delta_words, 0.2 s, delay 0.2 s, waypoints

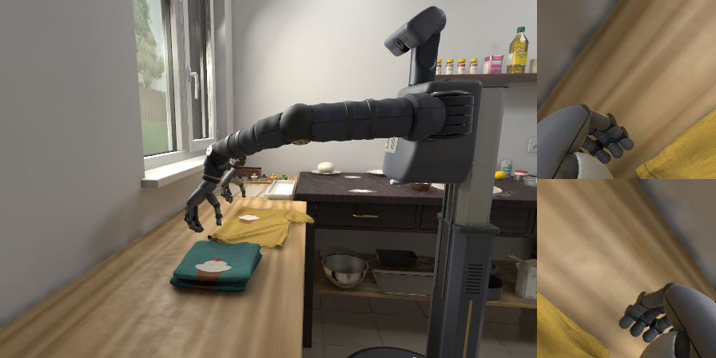R -136 301 1272, 37 91 16, -93 36 11, 46, tips 15 16 124, 21 78 125, 4 77 125, -12 78 121, -28 80 109. L -183 299 897, 31 92 -25, 93 -35 -12, 46, tips 15 -16 124, 21 -78 126, 4 -77 125, -12 -78 122, -28 -80 109. Base. Camera 1206, 0 17 99, 100 0 0

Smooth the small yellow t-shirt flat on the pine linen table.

R right 7 up 36 near 1 tipleft 3 open 1t500499500i500499500m500500500r500500500l500500500 L right 8 up 35 tipleft 3 open 1t500501500i500499499m500500500r500500500l500500500 B500500500
